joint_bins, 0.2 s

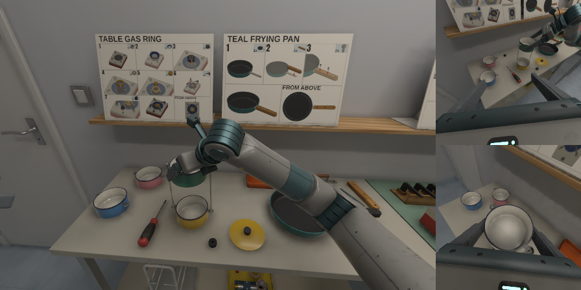R joints 72 6 -57 112 -134 95 44, 616 149 214, 53 47 -70, 66 -75 0, 115. L joints -23 66 79 131 -66 90 8, 374 461 320, 67 -45 -58, -46 -87 15, 128. Torso joints 631. Base. Head 5 28. Camera 145 11 564, 88 8 -47, 9 -100 0

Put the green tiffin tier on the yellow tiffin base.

118 131 121 130 119 120 127 210 128 128 128 128 128 128 128 255 128 128 128 128 128 128
